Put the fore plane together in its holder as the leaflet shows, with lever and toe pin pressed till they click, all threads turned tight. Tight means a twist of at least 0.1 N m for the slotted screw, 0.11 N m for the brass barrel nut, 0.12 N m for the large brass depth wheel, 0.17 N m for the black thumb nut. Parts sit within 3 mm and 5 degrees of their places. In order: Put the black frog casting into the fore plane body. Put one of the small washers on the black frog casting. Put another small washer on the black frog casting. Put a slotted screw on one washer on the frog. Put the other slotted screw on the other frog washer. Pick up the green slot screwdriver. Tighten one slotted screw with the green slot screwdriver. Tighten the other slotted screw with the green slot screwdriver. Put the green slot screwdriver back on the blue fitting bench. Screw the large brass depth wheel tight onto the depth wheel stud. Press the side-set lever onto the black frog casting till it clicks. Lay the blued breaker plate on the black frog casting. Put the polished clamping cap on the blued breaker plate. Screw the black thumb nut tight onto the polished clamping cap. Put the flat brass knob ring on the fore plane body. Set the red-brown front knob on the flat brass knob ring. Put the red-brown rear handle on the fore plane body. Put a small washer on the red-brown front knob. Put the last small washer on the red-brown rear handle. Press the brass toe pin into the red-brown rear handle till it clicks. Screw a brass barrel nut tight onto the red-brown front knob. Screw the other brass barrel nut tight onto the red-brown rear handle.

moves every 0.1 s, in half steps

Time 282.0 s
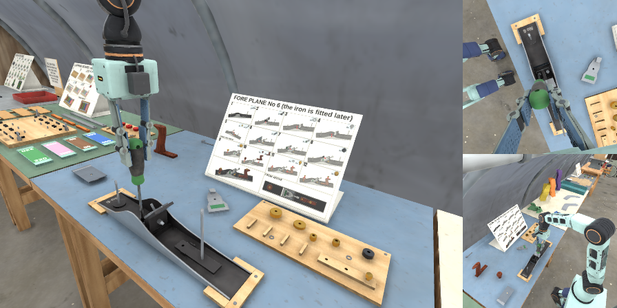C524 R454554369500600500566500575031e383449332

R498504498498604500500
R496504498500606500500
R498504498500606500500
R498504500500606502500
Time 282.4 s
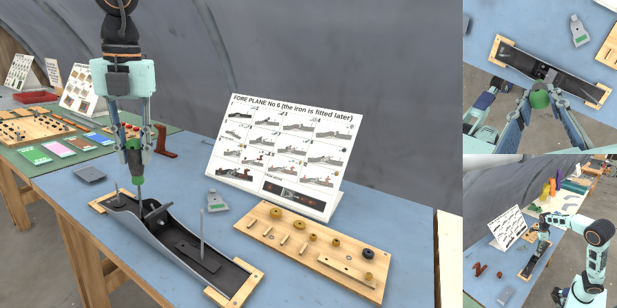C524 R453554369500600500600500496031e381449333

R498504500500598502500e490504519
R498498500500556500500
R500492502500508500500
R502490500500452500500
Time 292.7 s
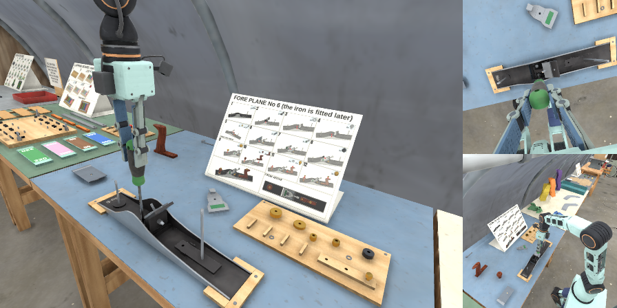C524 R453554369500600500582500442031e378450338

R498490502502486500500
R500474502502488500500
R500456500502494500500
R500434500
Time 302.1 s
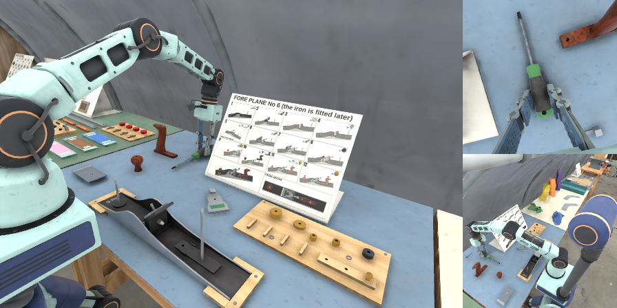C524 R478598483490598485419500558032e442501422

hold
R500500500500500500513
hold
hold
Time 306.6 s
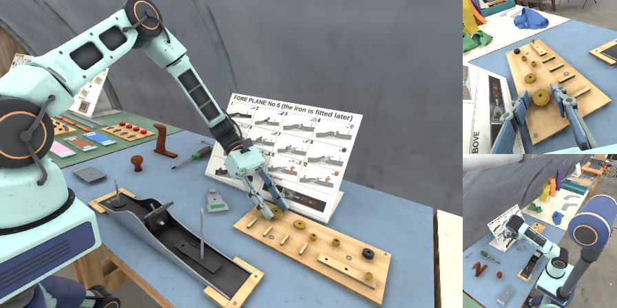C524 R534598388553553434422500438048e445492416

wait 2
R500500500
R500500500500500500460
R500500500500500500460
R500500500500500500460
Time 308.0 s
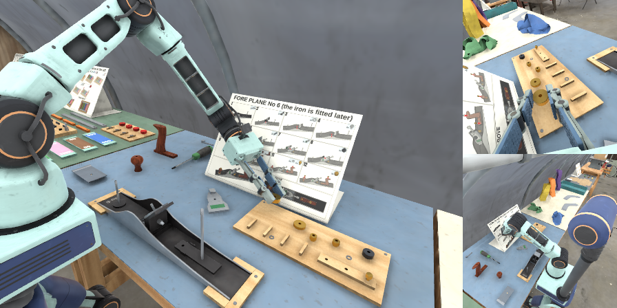C524 R532586393553553434422501437029e442485413

R481420554
R482422552
R485438541
R488456529
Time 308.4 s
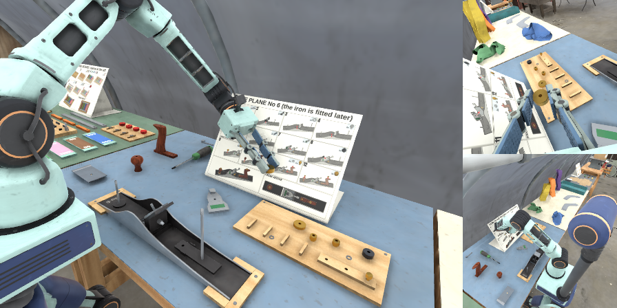C524 R528571403553553434422501438029e437478409

R496476518
R499492506500500500500
hold
hold
hold
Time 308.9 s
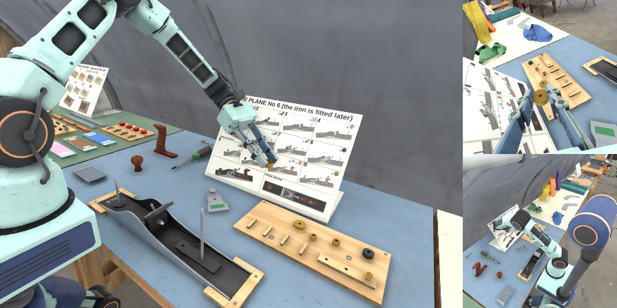C524 R528569404553553434422500438029e436477409

hold
hold
R502498500
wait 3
B498499500
B492495500
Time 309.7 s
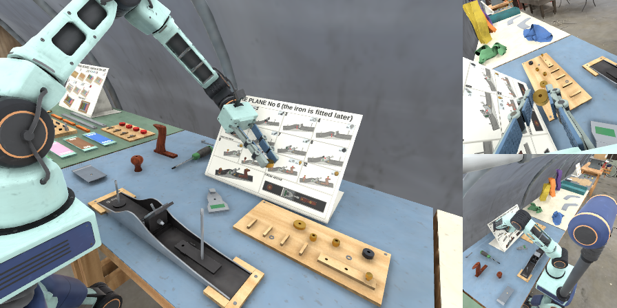C524 R528569404553553434422500438029e436477408

B484490500
B475484500
B467479500
B461475500
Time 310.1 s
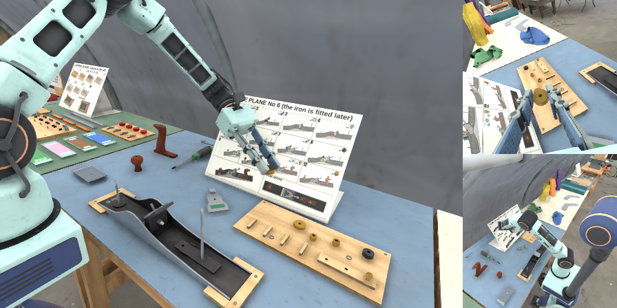C524 R527569392553553434422500438029e436477396

B455471501
B451469501
B447466500
B446465500
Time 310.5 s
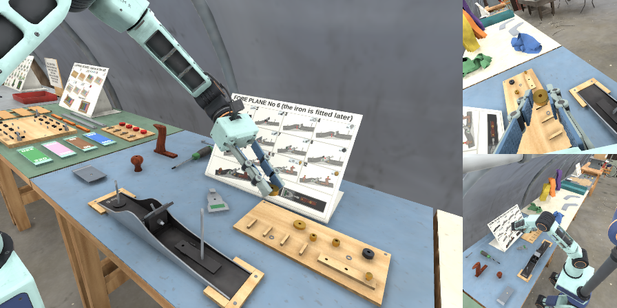C524 R525569366553553434422500438029e434477370

B446465501
B445465501
B446466500
B450468500
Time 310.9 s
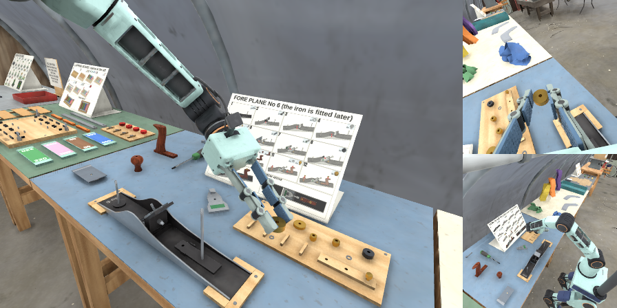C524 R523569338553553434422501437029e431477342

B454471500
B461475500
B468479500
B475484501
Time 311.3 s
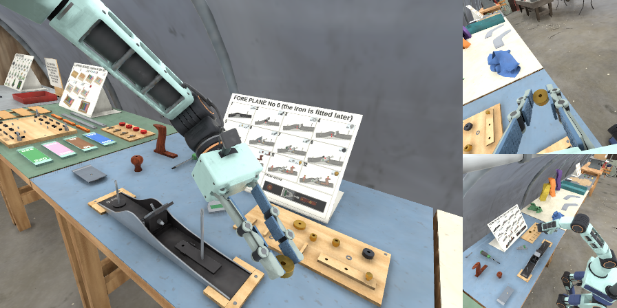C524 R522569318553553434422501437029e430477321

B482489501
B490494500
hold
hold
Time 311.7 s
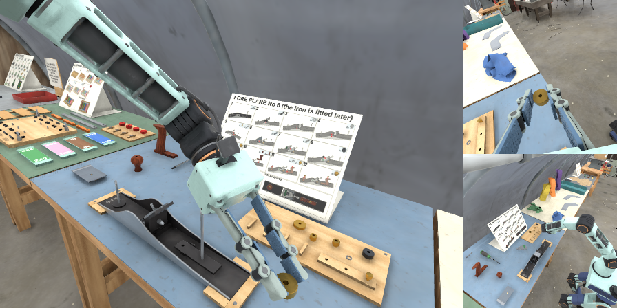C524 R521569311553553434422501437029e429477315

hold
hold
hold
R465500504510498513500
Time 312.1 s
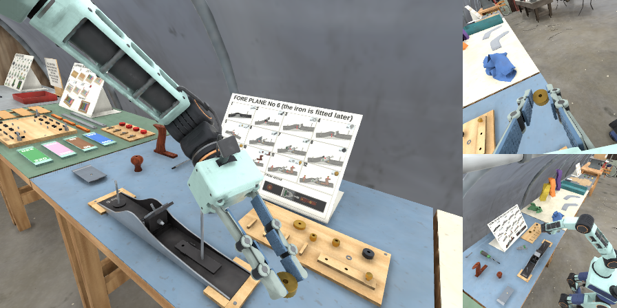C524 R520569311553554435422500437029e429477315

R428502510523498527500
R405500517532498538500
R398502528539496547500
R396502546546496552500
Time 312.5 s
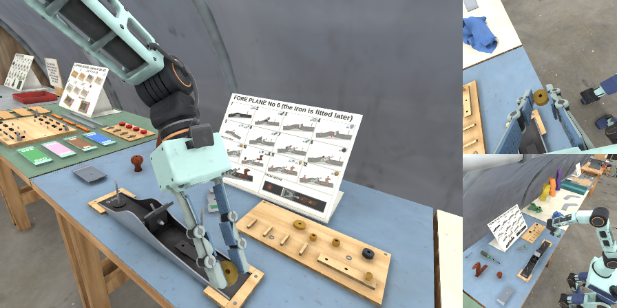C524 R502570315538578450425494434029e426462299

R400502561550494554500
R413504574550492556500
R423506585552492555500
R436514597554492553500
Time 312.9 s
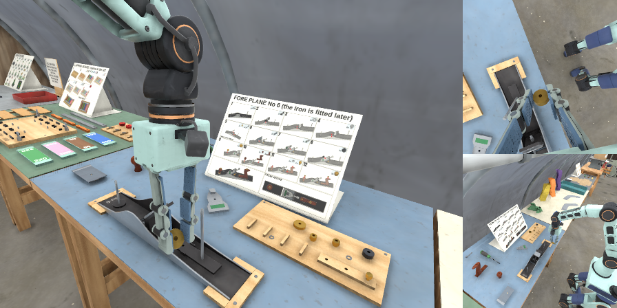C524 R480571332498599490433491426029e430455285

R452524599553492549500
R470538601549492544500
R484546599546494538500
R494542584537496529500
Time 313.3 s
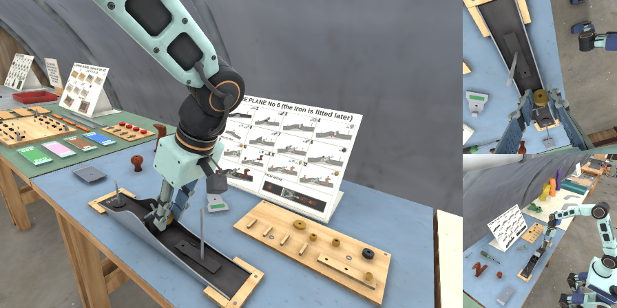C524 R474580353467592521440497420029e445463286

R499532560526498519500
R500518532515500510500
R501506510
hold
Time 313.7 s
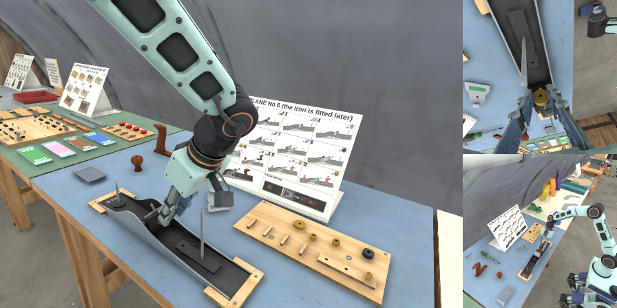C524 R474583359461588529440500420029e453469287

hold
R498520504
R493540507
R491548507e512520520
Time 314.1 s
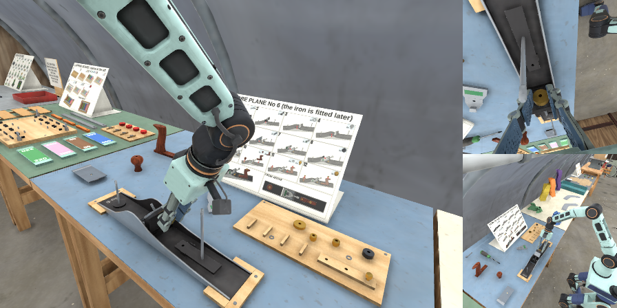C524 R473589360461588529441500420029e455471289

R493542505e510518517
R493530507e507514511
R491516507e501508506
R489504507e497500506
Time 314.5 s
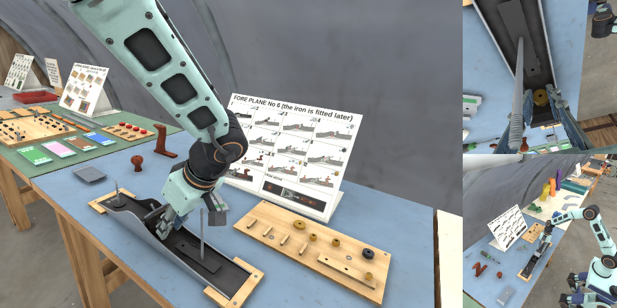C524 R471594361461588529440500420029e456474291

R491500507e498498504
R496500503e498500502
Re500502500
hold
hold
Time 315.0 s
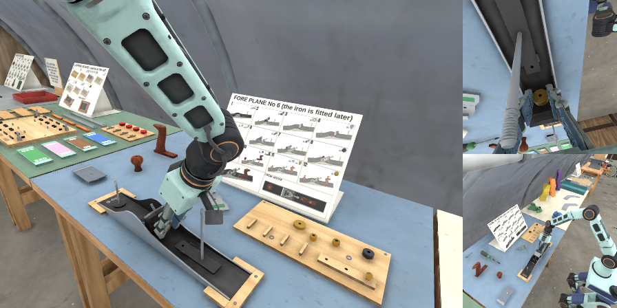C524 R470595362461588529440500420029e456474292

R502498498500500500510
R502496496500500500504
R501488494
R495486493
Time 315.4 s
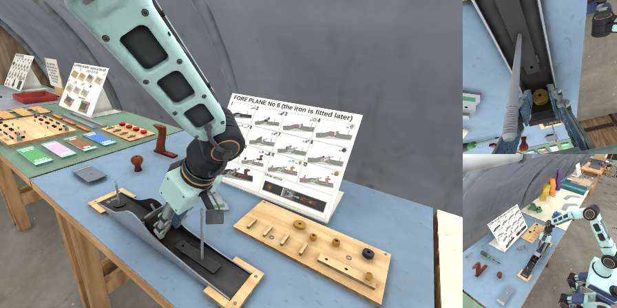C524 R471593362461588529440500420033e455473291

R495512495
R496540498
R502540502
R505514509
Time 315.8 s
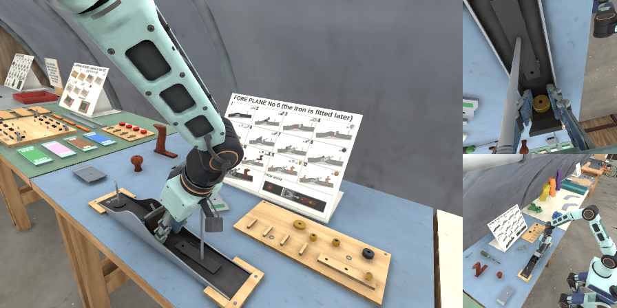C524 R471598362462588529440501420033e458476292

R503476508
R502452504
R498458498
R493488491
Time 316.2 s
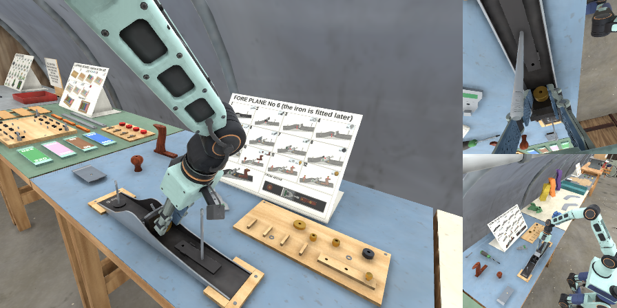C524 R471591362461588529441500420033e455472291

R493528491
R497550496
R502542502
R505512507
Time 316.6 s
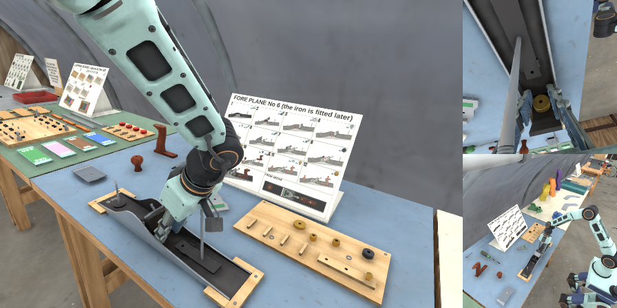C524 R470598362461587529440500420033e458476292

R505476509
R502452504
R496460498e479476491
R493488491e489486495
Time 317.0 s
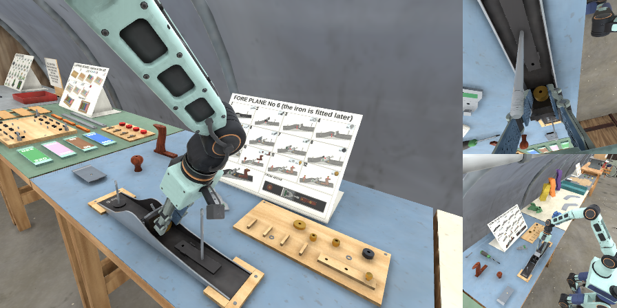C524 R471591362461588529440500420033e455472291

R493528491e508508503
R497552496e521524513
R502544502e518526514
R505512507e507514511
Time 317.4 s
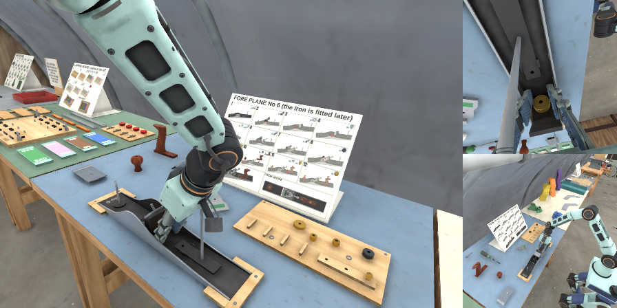C524 R471598362461587529440500420033e458475293

R505474507e492494501
R502452504500500500500e481478490
R496460498e483478488
R493490491
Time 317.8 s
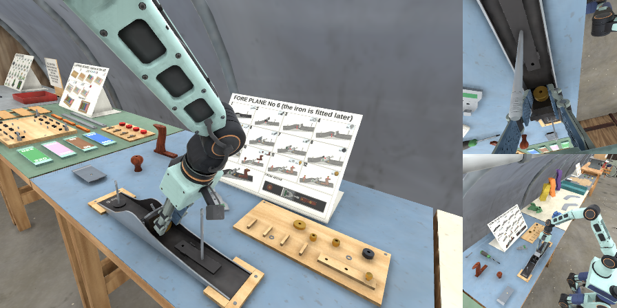C524 R470591362461588529440500420033e455472291

R495528491
R497550496
R500542500
R505512507
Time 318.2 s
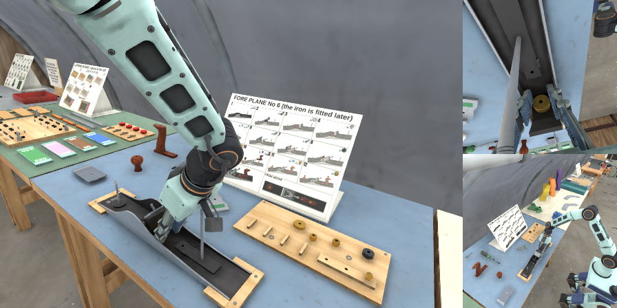C524 R470598362461587529440500420033e458476293

R505474509
R503452504
R497460496
R493488491
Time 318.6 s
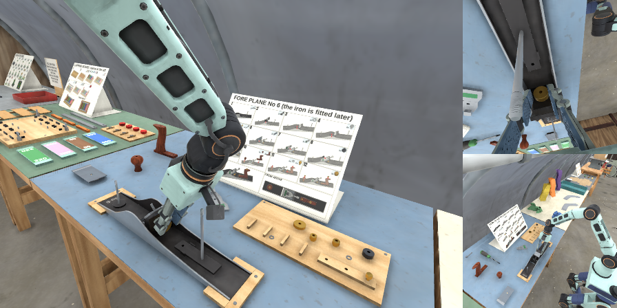C524 R470591362461588529440500420033e455472291

R493528491
R497552496
R502542502
R505512507
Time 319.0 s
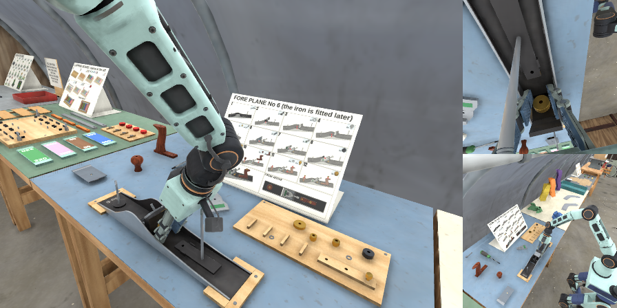C524 R470598362461587529440500420033e458476292

R505474509
R502452504
R496460498
R493490491
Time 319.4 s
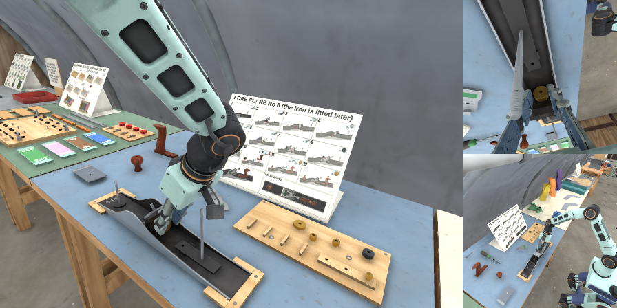C524 R471592363461588529440500420033e455472291

R495528491
R497550496e516524516
R502540502e512524520
R505512507
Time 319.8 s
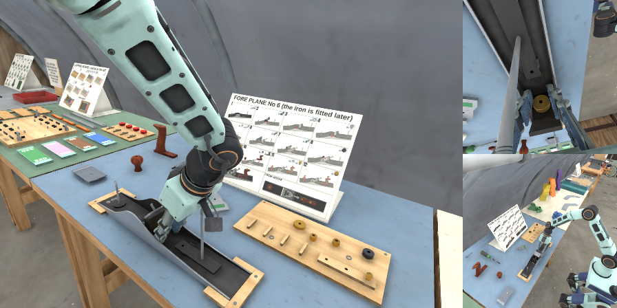C524 R470598362461587529440500420033e457475293

R505476507
R502452504
R496460498
R493490491
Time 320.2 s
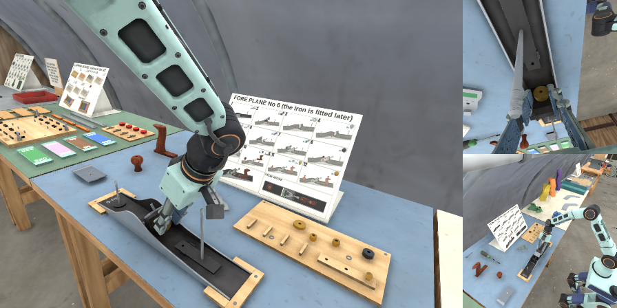C524 R470591362461588529440500420033e455472291

R495528491
R497550496
R500542502
R505512507
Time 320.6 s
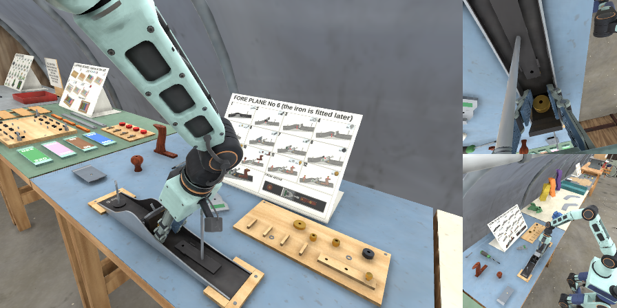C524 R470598362461587529440500420033e457476293

R505476507
R502452504
R496460498
R493488491
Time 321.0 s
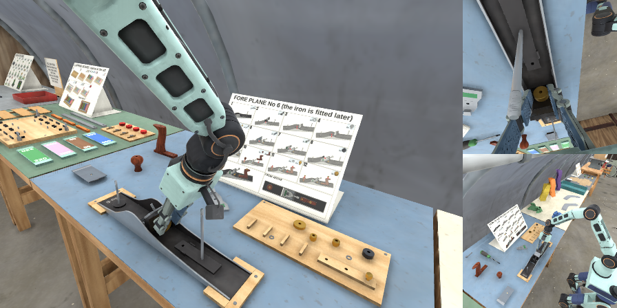C524 R471592363461588529440500420033e455472291

R495528491
R497550496
R500542500
R505512507
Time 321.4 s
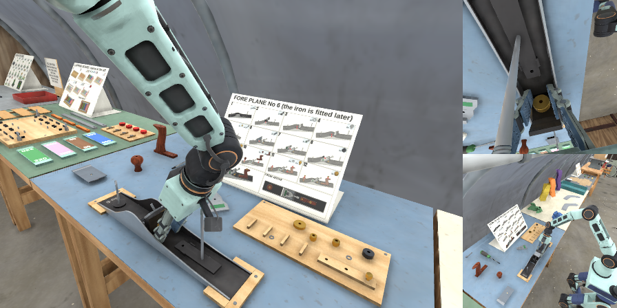C524 R470598362461587530440500420033e458475292

R505476507
R502452504
R497460496
R493488491
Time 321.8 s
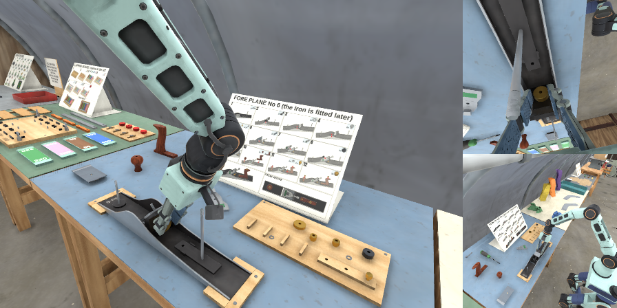C524 R470591362461588529440500420033e455472291

R495528491e505508507
R497550496e516524518
R495542495
hold
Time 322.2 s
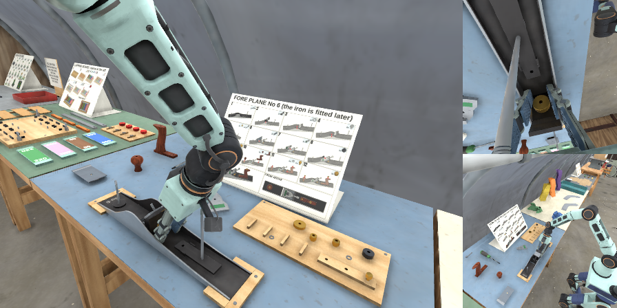C524 R470598362461587529440500420033e457475293

hold
hold
R502502504
R505498511
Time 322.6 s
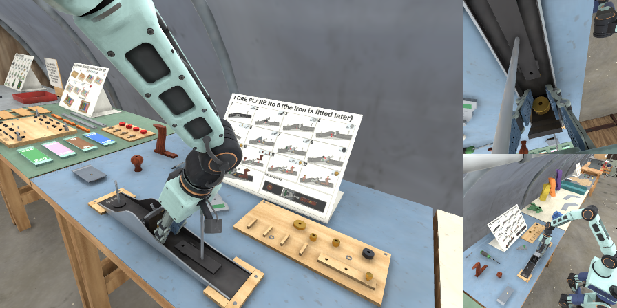C524 R470598362461588529440500420032e457476293

R505474509
R502452504
R496458498
R493488491
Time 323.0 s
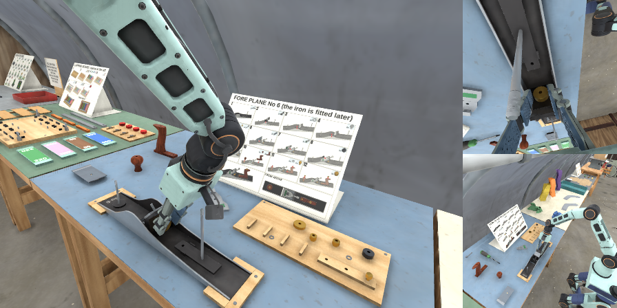C524 R470591362461588529440500420033e455472291

R495528491
R498550496
R500542500
R505510507
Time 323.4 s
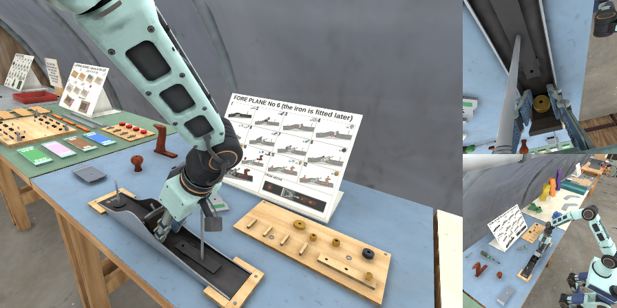C524 R470598362461587529440500420033e458475293

R505476509
R503452504
R497460496
R493488491
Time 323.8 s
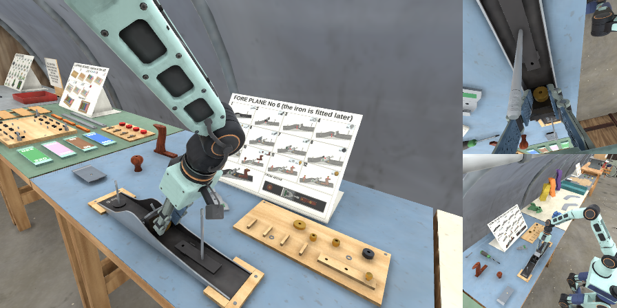C524 R470592363461588529441500420033e455472291

R495526493
R497550496
R500542502
R505512509
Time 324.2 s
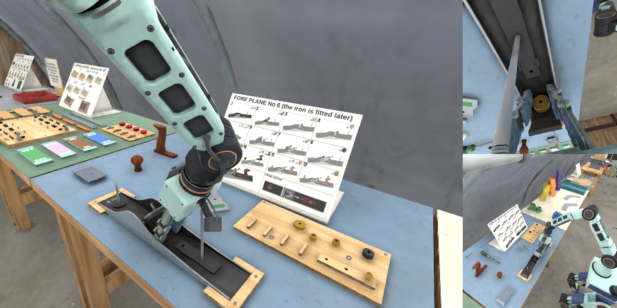C524 R470598362461587530440501420033e458475292

R505476509e487494505
R503452504e476476495
R496460498
R493488491
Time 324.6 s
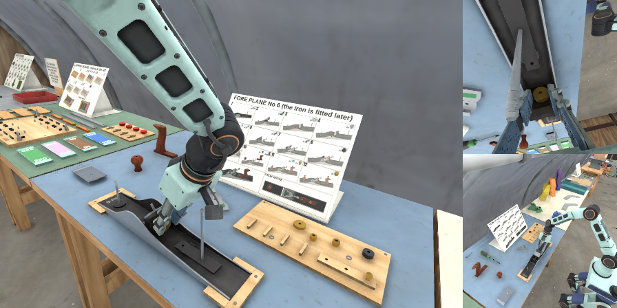C524 R470592363461588529440500420033e454472292

R495526491
R498550496
R500544502
R505514509
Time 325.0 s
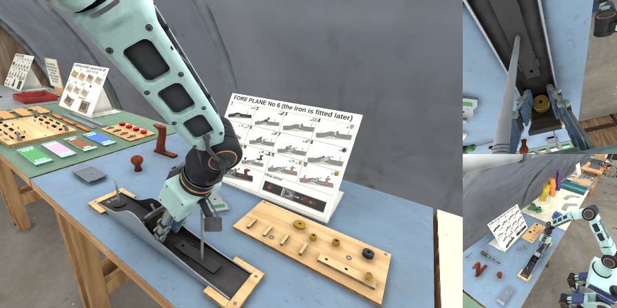C524 R470597362461587530440501420033e457475293

R503476508
R502450504
R497460496
R493490489
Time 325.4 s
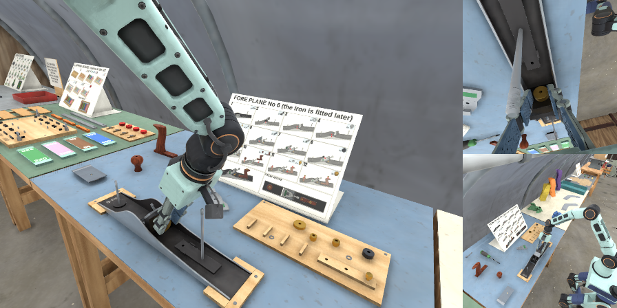C524 R470591363461588529440500420033e455472291

R493528491
R497552496
R500544502
R505516509
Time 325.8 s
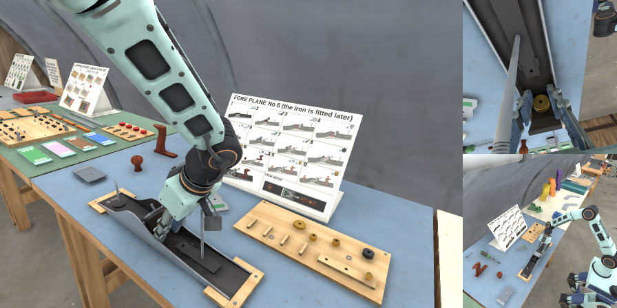C524 R470597362461587529440500420033e457475293

R505476509
R503452504
R497460496
R491488489
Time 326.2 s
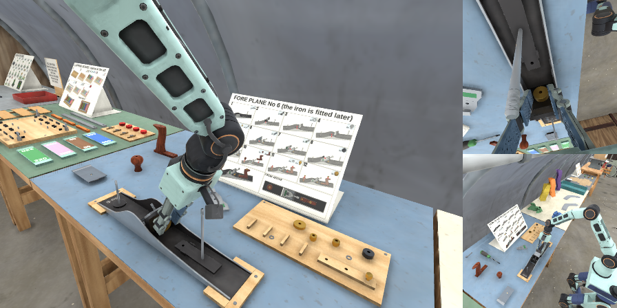C524 R470592363461588529440500420033e455472291

R495526491
R497550496e516526516
R500544502e514526520
R503516508e506516515
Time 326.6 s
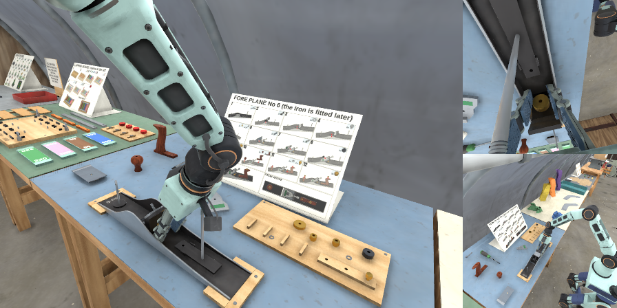C524 R470598362461587530440501420033e457475293

R505478507e492494503
R502452504
R497462496
R493490489
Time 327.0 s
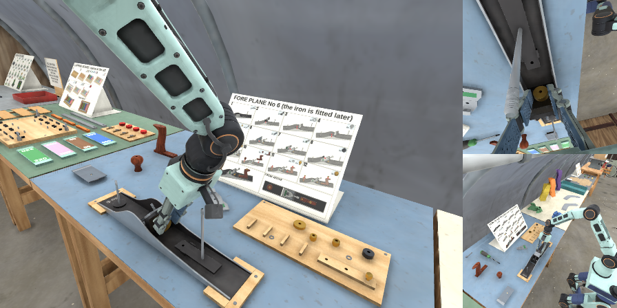C524 R470592363461588529440500420033e454472292

R495528491
R497552496
R500544502
R503514508
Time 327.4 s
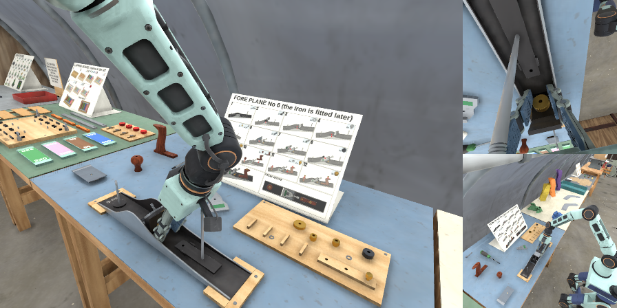C524 R470598362461587530440501420033e457475293

R503478508
R502452504
R497460494
R493488489
